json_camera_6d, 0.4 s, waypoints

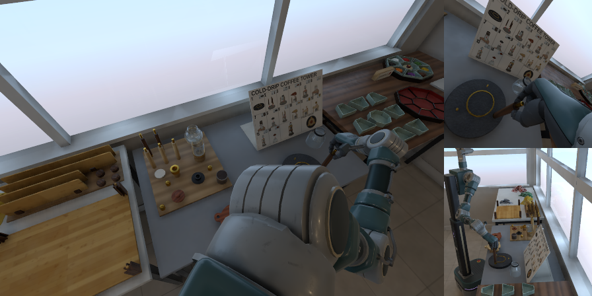R 444 23 778, -1 59 81, -11 -81 58, 5, tips 13 34 125, 16 62 126, 6 45 69, -10 42 62, -21 41 56. Base. Head -61 53. Camera 804, 0 -60 -80
{"arm": {"position": [0.444, 0.023, 0.778], "rotation": [-0.994, 0.088, -0.071, -0.113, -0.805, 0.582], "gripper": 0.005, "thumb": [0.013, 0.034, 0.125], "index": [0.016, 0.062, 0.126], "middle": [0.006, 0.045, 0.069], "ring": [-0.010, 0.042, 0.062], "little": [-0.021, 0.041, 0.056]}, "base": [0.000, 0.000, 0.000], "head": [-1.070, 0.921]}

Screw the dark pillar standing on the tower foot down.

{"arm": {"position": [0.444, 0.023, 0.778], "rotation": [-0.994, 0.088, -0.071, -0.113, -0.805, 0.582], "gripper": 0.013, "thumb": [0.015, 0.028, 0.124], "index": [0.016, 0.067, 0.125], "middle": [0.006, 0.045, 0.068], "ring": [-0.010, 0.042, 0.062], "little": [-0.021, 0.041, 0.055]}, "base": [0.000, 0.000, 0.001], "head": [-1.069, 0.921]}
